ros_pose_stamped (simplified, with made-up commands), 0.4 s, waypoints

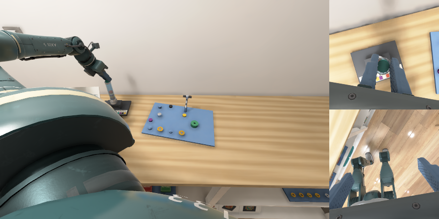R 372 -188 396, 0 0 -100, 0 -100 0, 110. L 311 722 205, 45 13 -88, 28 -96 1, 20. Base. Head 46 42. Camera 87 60 555, 52 54 -67, 72 -69 0
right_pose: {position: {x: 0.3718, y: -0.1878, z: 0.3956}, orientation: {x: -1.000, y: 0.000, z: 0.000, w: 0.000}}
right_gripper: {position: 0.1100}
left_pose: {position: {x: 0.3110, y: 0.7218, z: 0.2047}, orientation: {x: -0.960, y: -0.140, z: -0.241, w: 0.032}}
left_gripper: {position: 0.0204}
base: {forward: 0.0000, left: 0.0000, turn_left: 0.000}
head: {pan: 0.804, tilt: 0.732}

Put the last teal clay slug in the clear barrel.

right_pose: {position: {x: 0.3719, y: -0.1880, z: 0.3948}, orientation: {x: -1.000, y: 0.000, z: 0.000, w: 0.000}}
left_pose: {position: {x: 0.3116, y: 0.7223, z: 0.2045}, orientation: {x: -0.961, y: -0.133, z: -0.242, w: 0.030}}
left_gripper: {position: 0.0354}
base: {forward: 0.0001, left: 0.0006, turn_left: 0.000}
head: {pan: 0.790, tilt: 0.733}
